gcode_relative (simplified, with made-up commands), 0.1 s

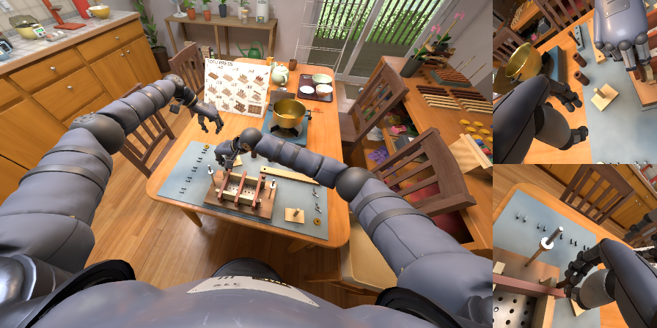R 526 126 145, 4 2 -100, 43 90 4, 8, tips 15 33 124, 24 57 125, 5 56 125, -10 43 56, -22 42 51. L 664 205 201, 0 0 -100, -9 100 0, 30, tips 15 -24 124, 24 -69 126, 7 -69 125, -10 -40 66, -22 -39 59. Base. Camera 124 6 701, 59 5 -81, 8 -100 0

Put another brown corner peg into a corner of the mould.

T1 G91 G1 X-0.7 Y0.1 Z-1.6 A0.0 B0.0 C0.0 S0.0
T1 M100 (thumb) -0.4 5.0 -3.3
T1 M100 (index) -1.1 -3.4 -1.2
T1 M100 (middle) 0.0 -3.1 -2.5
